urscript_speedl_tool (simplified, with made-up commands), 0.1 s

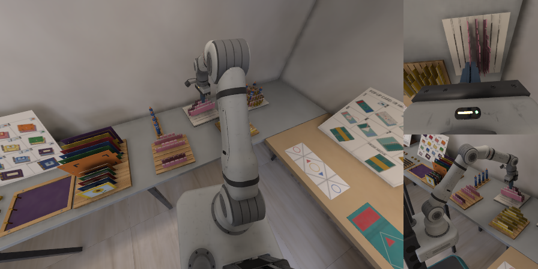R 7 551 694, 3 100 2, -46 -1 89, 1. Camera 1482, 0 79 61, 100 0 0

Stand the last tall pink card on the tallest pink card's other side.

speedl(in_tool([0.006, 0.004, 0.031, 0.00, 0.00, 0.00]), a=5)
rq_move(254)
